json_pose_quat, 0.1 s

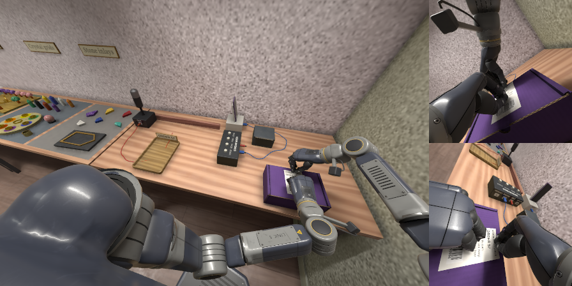R 603 -83 95, 0 1 -100, 21 98 1, 0, tips 14 43 123, 22 49 125, 4 49 125, -12 51 122, -28 90 109. L 532 -101 91, 56 17 -81, -78 -24 -58, 0, tips 16 -46 122, 25 -51 126, 7 -51 125, -10 -41 62, -21 -40 56. Base. Head 30 44. Camera 102 40 627, 62 36 -70, 50 -87 0
{"right": {"position": [0.603, -0.083, 0.095], "rotation": [0.002, 0.106, 0.994, 0.007], "gripper": 0.000, "thumb": [0.014, 0.043, 0.123], "index": [0.022, 0.049, 0.125], "middle": [0.004, 0.049, 0.125], "ring": [-0.012, 0.051, 0.122], "little": [-0.028, 0.090, 0.109]}, "left": {"position": [0.532, -0.101, 0.091], "rotation": [0.243, -0.766, 0.566, -0.183], "gripper": 0.000, "thumb": [0.016, -0.046, 0.122], "index": [0.025, -0.051, 0.126], "middle": [0.007, -0.051, 0.125], "ring": [-0.010, -0.041, 0.062], "little": [-0.021, -0.040, 0.056]}, "base": [0.000, 0.000, 0.000], "head": [0.524, 0.772]}

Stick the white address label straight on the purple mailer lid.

{"right": {"position": [0.604, -0.084, 0.087], "rotation": [0.001, 0.106, 0.994, 0.004], "thumb": [0.017, 0.055, 0.119], "index": [0.020, 0.042, 0.123], "middle": [0.005, 0.048, 0.124], "ring": [-0.012, 0.052, 0.122]}, "left": {"position": [0.529, -0.102, 0.087], "rotation": [0.242, -0.767, 0.567, -0.180], "thumb": [0.016, -0.043, 0.122], "index": [0.024, -0.049, 0.125], "middle": [0.006, -0.049, 0.124], "ring": [-0.010, -0.041, 0.059], "little": [-0.021, -0.040, 0.054]}}
